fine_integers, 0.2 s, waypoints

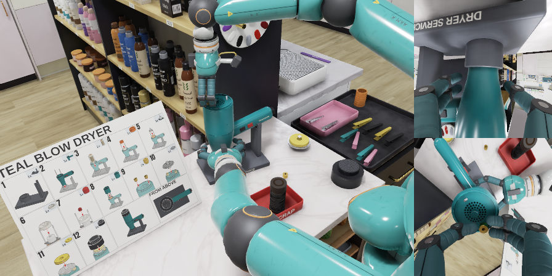R 585 -298 247, 1 0 -100, -33 94 0, 15, tips 0 -17 130, 12 13 129, -12 16 131. L 571 -312 85, 50 -80 -34, 85 53 1, 74, tips 0 46 145, 12 -45 147, -12 -45 147. Base. Camera 197 410 735, 40 -69 -60, -89 -45 -8
58482,-29787,24730,-5236,30832,11,1469,0,-1695,12968,1151,1329,12938,-1152,1637,13133,57091,-31242,8491,9623,17290,-6673,7426,0,4631,14502,1151,-4471,14669,-1152,-4539,14712,0,0,0

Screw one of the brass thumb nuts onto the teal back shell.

58706,-29977,24730,-13040,28432,68,1507,0,-1639,12962,1151,1442,12978,-1151,1536,13051,57087,-31237,8493,9627,17287,-6672,7452,0,4655,14501,1152,-4509,14670,-1151,-4501,14712,-18,-11,0
